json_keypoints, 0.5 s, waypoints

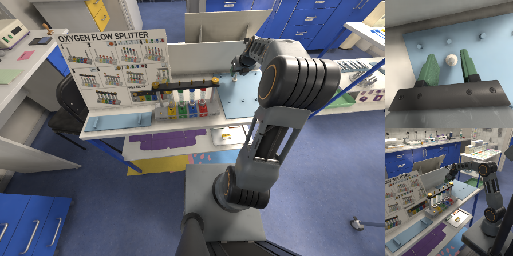R 616 -78 67, 49 5 -87, 10 -99 0, 41. Base. Camera 8 166 495, 52 -1 -86, -1 -100 0
{"arm": {"points": [557.1, -85.0, 171.1, 613.3, -47.9, 67.1, 619.7, -108.9, 66.9]}, "base": [0.0, 0.0, 0.000]}

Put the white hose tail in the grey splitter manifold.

{"arm": {"points": [557.2, -85.1, 133.9, 613.5, -48.1, 29.9, 619.9, -109.1, 29.8]}}
